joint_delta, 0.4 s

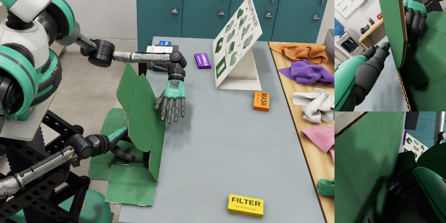R joints -14 39 -25 135 23 -29 -64, 390 -69 817, 82 4 -57, 2 100 10, 52, tips 14 14 125, 22 80 126, 4 80 125, -13 81 122, -28 83 109. L joints 36 32 -26 87 94 -82 -71, 481 108 834, -3 -34 -94, 4 94 -34, 29, tips 56 -104 73, 27 -143 97, 5 -153 102, -18 -145 98, -40 -123 85. Torso joints 235. Base. Camera 528 -1044 1719, -4 80 -60, 100 6 2

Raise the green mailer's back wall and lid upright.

R504500495487509500503498t519502499i501501500m500500500r500500500l500499500 L432537508577467548534502t504502502i499500500m500500500r500500500l500499499 B500500500
